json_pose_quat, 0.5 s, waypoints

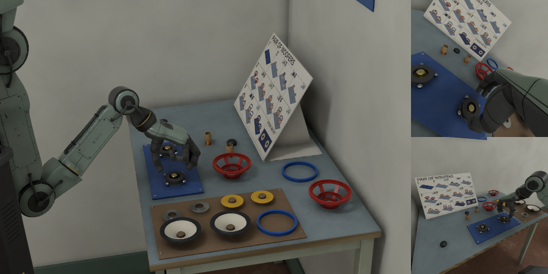R 423 -243 60, -1 -1 -100, 57 -82 0, 64, tips 19 14 148, 31 98 150, 9 97 150, -13 48 80. Base. Camera -947 -1022 999, 79 39 -48, 42 -91 -5
{"arm": {"position": [0.423, -0.243, 0.060], "rotation": [0.005, 0.954, 0.299, -0.008], "gripper": 0.064, "thumb": [0.019, 0.014, 0.148], "index": [0.031, 0.098, 0.150], "middle": [0.009, 0.097, 0.150], "ring": [-0.013, 0.048, 0.080]}, "base": [0.000, 0.000, 0.000]}

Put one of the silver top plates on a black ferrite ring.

{"arm": {"position": [0.423, -0.243, 0.072], "rotation": [0.001, 0.954, 0.298, -0.010], "gripper": 0.065, "thumb": [0.020, 0.011, 0.149], "index": [0.029, 0.102, 0.151], "middle": [0.008, 0.091, 0.148]}}
